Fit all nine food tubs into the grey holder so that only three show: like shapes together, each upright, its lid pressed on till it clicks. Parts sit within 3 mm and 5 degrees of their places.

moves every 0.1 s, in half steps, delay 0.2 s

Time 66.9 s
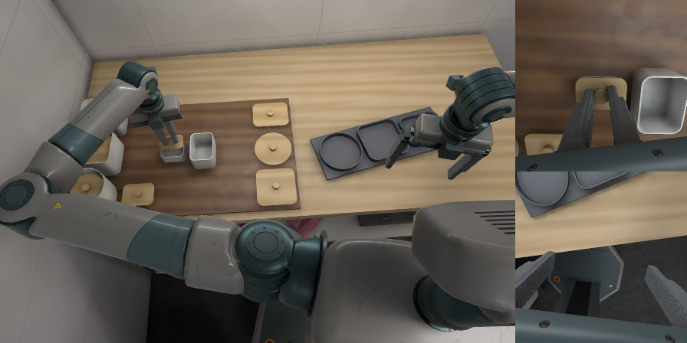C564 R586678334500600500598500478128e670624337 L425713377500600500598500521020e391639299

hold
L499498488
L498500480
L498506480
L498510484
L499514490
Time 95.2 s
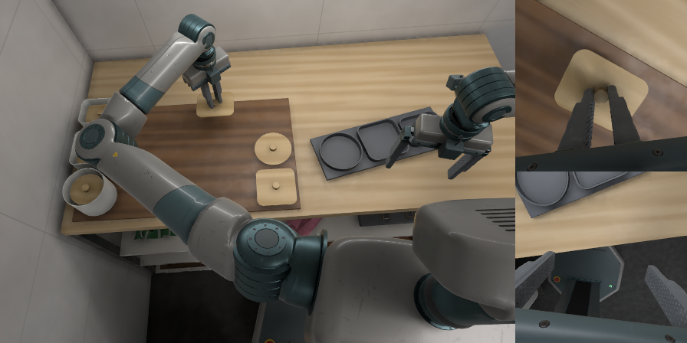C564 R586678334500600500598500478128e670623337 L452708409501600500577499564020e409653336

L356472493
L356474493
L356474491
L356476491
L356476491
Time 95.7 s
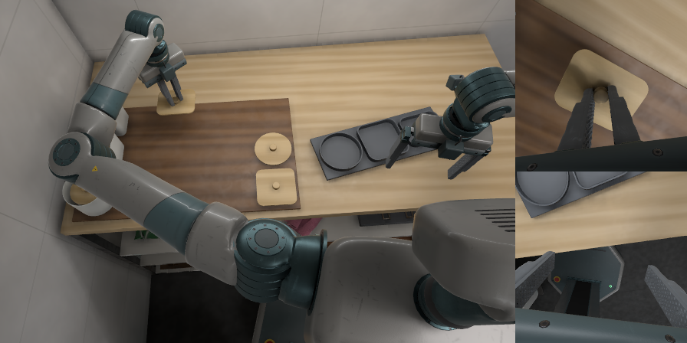C564 R586678334500600500598500478128e670623337 L422703408501600500577499564020e402648326

L356478491
L356480491e498488500
L356482491e503486510
L358484493
L368490494
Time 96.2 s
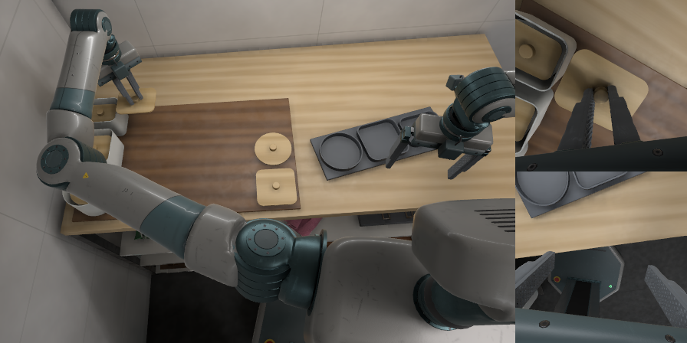C564 R586678334500600500598500478128e670623337 L393699407501600500577499564020e400645323

L386496494
L416502495
L444506494
L472506497
L488502497
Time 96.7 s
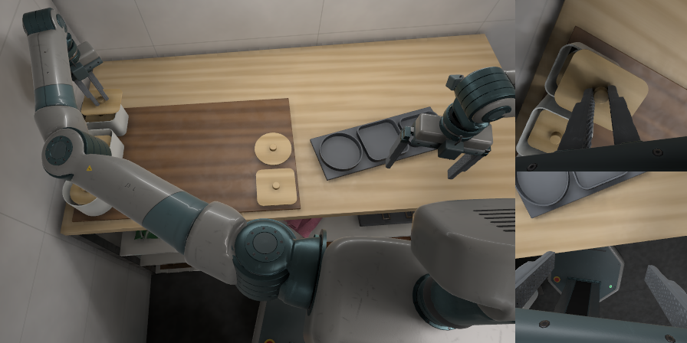C564 R586678334500600500598500478128e670623337 L371699406501600500577499564020e403644328

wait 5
L504496498
hold
hold
L502496498
hold
hold
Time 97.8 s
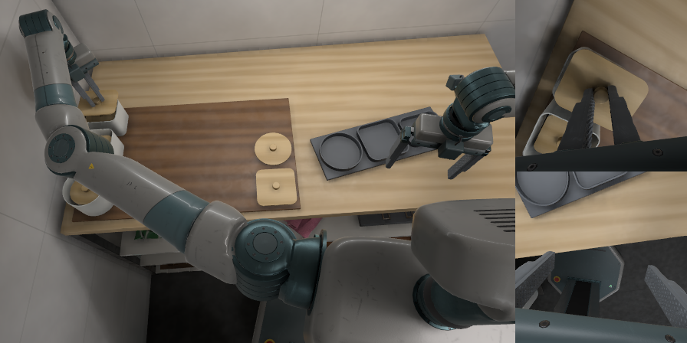C564 R586678334500600500598500478128e670623337 L369700406500600500577500564020e403645329

hold
L495498489
L490500483
L488506481
L491510485
L497512492
L500514496
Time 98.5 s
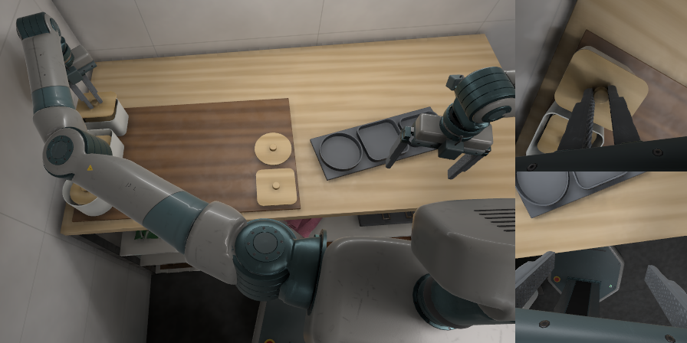C564 R586678334500600500598500478128e670623337 L367701404500600500577500564020e402645327

L502512498
L502512496
L502514496
L502518496
L502520496
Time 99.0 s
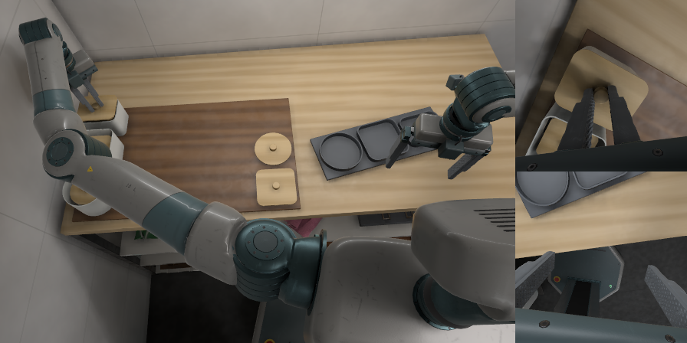C564 R586678334500600500598500478128e670623337 L367705404500600500577500564020e402646326

L502522498
L502526498
L502532498
L502532498
hold
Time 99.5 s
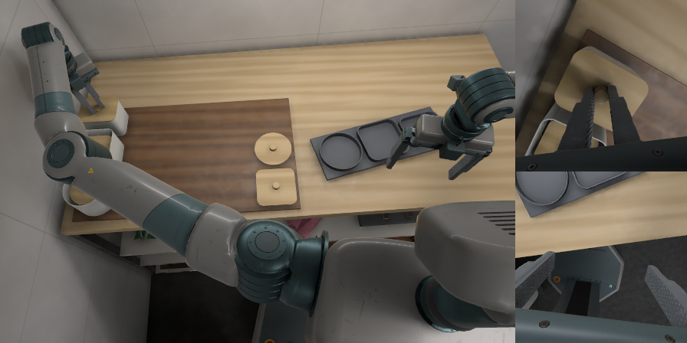C564 R587678333500600500598500478128e670623337 L367706404500600501577499564021e402646326

hold
hold
L502516498
L500504498
L500494498
L504482498
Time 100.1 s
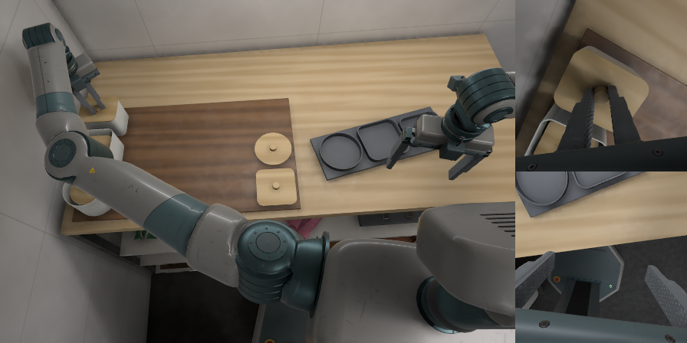C564 R586678333500600500598500478128e670624337 L367707404500600501577500564021e402647326

L516470498
L537456496502498500500
L571450491
R505498494 L602454490500496500500
L626460491500496500500
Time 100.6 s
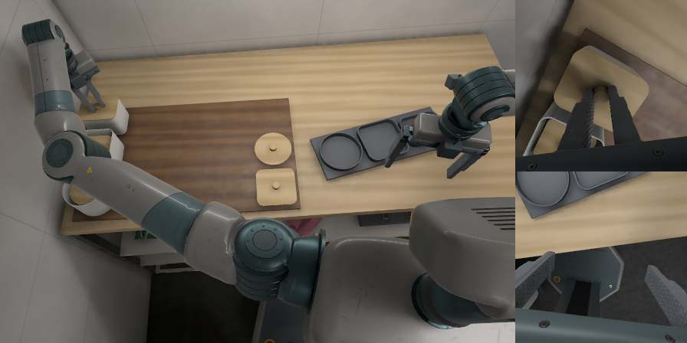C564 R586678334500600500598500478128e670623337 L370703404500600500576500565020e401645324

L640468492500496498500
L646472491500496498500
L650476489500496498500
L652478490500494498500e503498510
L652478492e508500519
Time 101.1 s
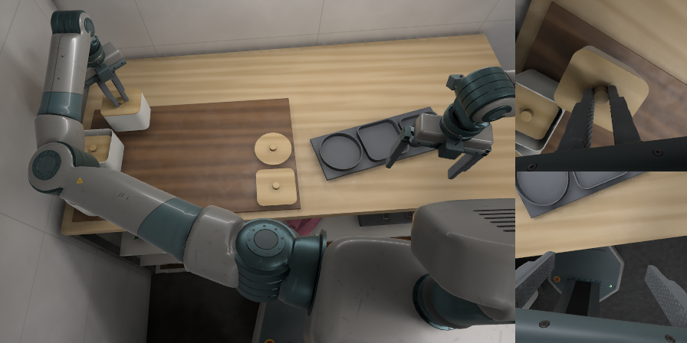C564 R586678334500600500598500478128e670623337 L395697403499600500575500567020e398644318

L652480492498496498500
L652482492498496498500
L652484492
L652486492500496498500
L652486492
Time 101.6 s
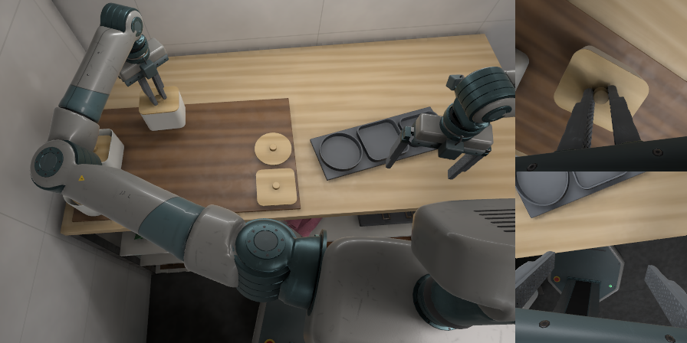C564 R586678334500600500598500478128e670623337 L425694401500600500572500569020e400645323

L652486492500496500500
L652486492500496500500
L651488494e554516578
L652488492500496498500e558504578
L650490491e562494579
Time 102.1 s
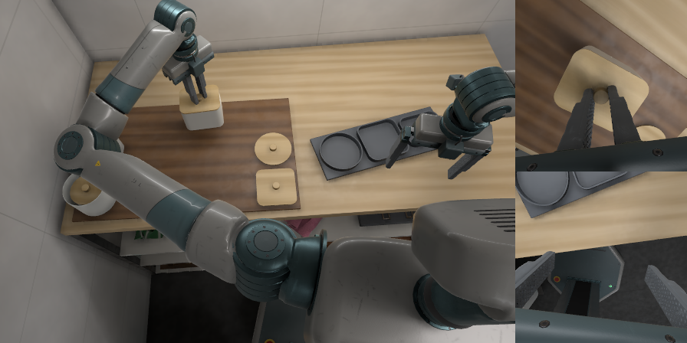C564 R586678334500600500598500478128e670623337 L455692400499600500570500571020e408649336

L650490491e566482579
L650490491500498500500e570478580
L650490491500496500500e580468583
L650490489e586472581
L650492491e590470578
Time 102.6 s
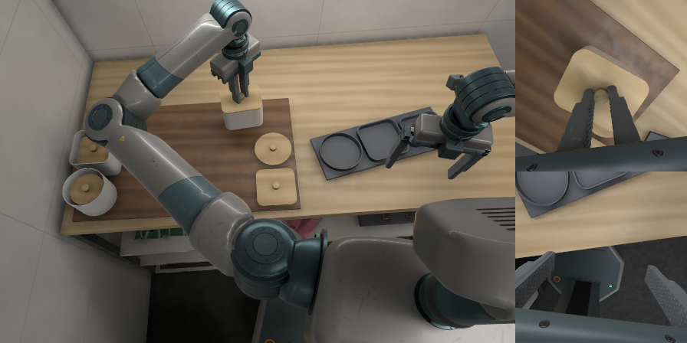C564 R586678334500600500598500478128e670623337 L486691399500600500569500572020e422646352

L650492489500496498500e597470576
L650492491e605476571
L650494489502496500500e611486570
L650494491502496500500e622492567
L650496491e624496561
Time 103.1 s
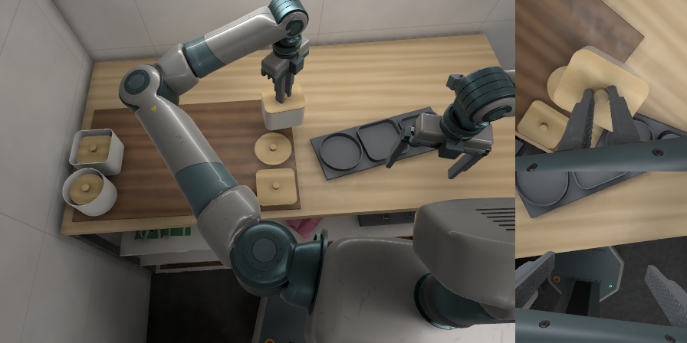C564 R586678334500600500598500478128e669623337 L516690398500600500567500574020e442640367

L650496491500496498500e633498556
L650496491e636498548
L650496489500496500500e636498542
L648498489e639494532
L648498489502496500500e642494527
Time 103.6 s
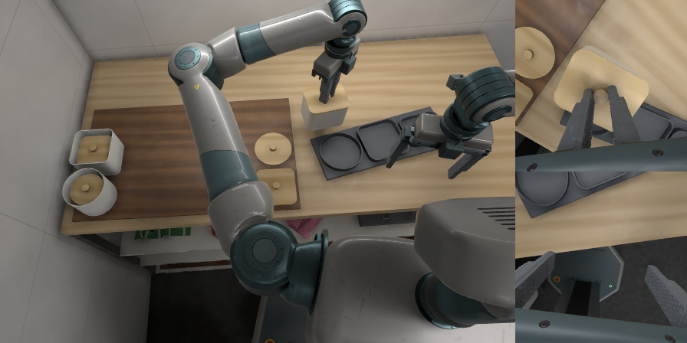C564 R586678334500600500598500478128e669623338 L546690396500600500565500576020e468639378

L648500491e641494517
L650498491502496498500e644496511
L648502491e644496503
L648502491500496498500e647496495
L648506491500496498500e644496487
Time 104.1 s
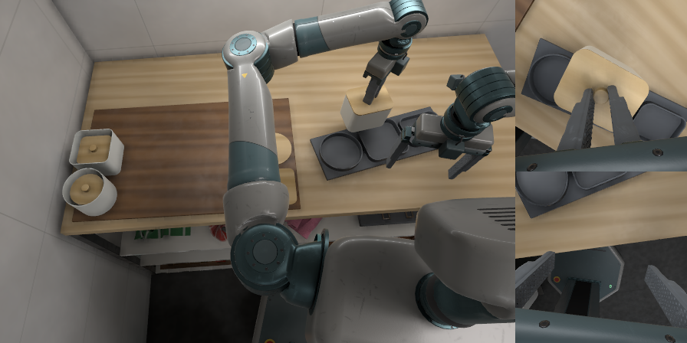C564 R586678334500600500598500478128e669623337 L576691395499600500563501578020e497638382

L648508491500496498500
L645510493502496498500
L634514492502496498500
L615518494502496498500
L583520494
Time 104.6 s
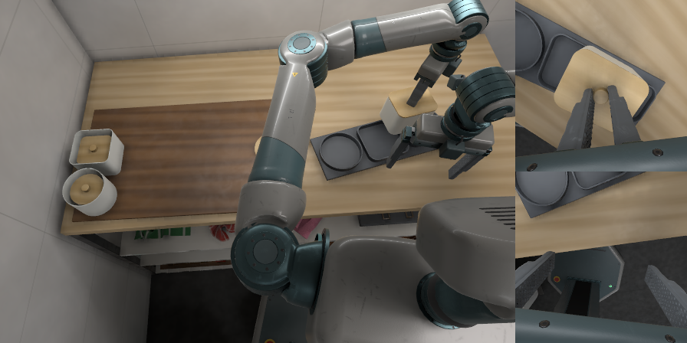C564 R587678334500600500598500478128e669623338 L606693394500600499561501579020e527637377

L553518497
L524512498
hold
hold
hold
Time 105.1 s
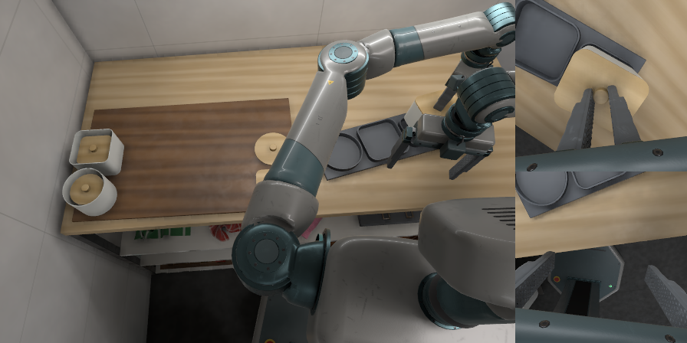C564 R587678334500600500598500478128e669623338 L621697393500600500560500580020e539639373

hold
hold
L496496498
L492496497
hold
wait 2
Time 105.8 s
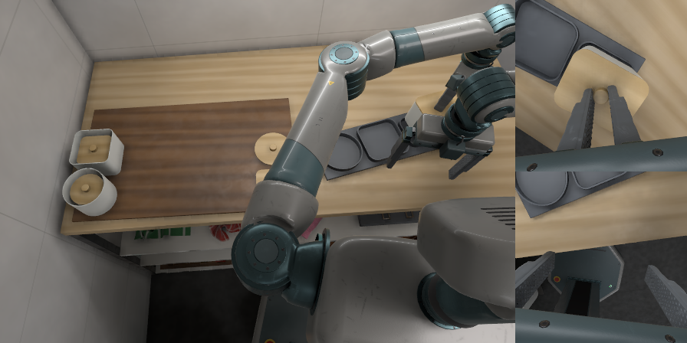C564 R587678334500600500598500478128e669623337 L621697393500600500560500580020e538639373

L496496498
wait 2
L496506498
L498518496
L498534496
L498540496
L496536498e502518500
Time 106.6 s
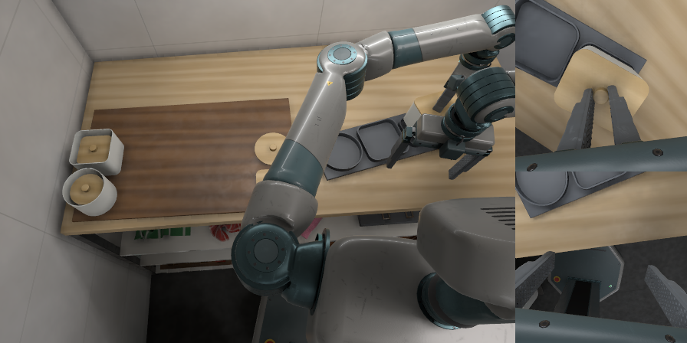C564 R587678334500600500598500478128e669623337 L620699393500600500560500580020e538641373

L496526498
hold
hold
hold
hold
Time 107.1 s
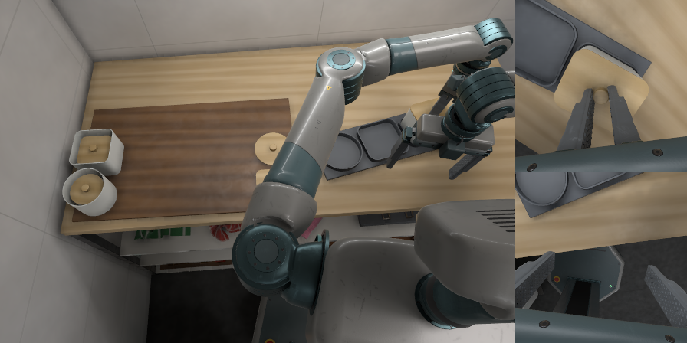C564 R587678334500600500598500478128e669623337 L621705393500600500560500580020e537643374

L498498498500500500510
hold
hold
L496500498
L496496498
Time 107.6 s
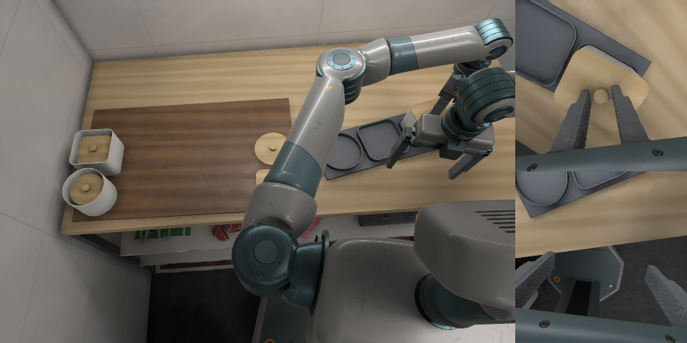C564 R587678334500600500598500478128e669623337 L621705393500600500560500580030e537643373

L496490498
L496476498
L498464498
L498458498
L498462498
L498472498
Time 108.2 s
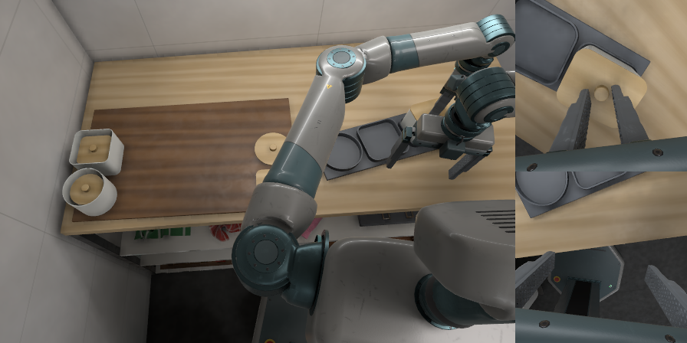C564 R587678334500600500598500478128e669624337 L620701392500600500560500580030e538641373

hold
hold
hold
hold
B495499501
B483499505
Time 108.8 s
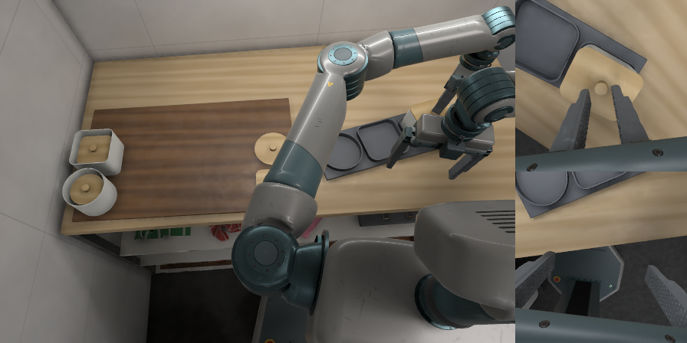C564 R587678334500600500598500478128e669624337 L621698392500600500560500580030e538639373

B469499510
B461500513
B465500512
B479500507
hold
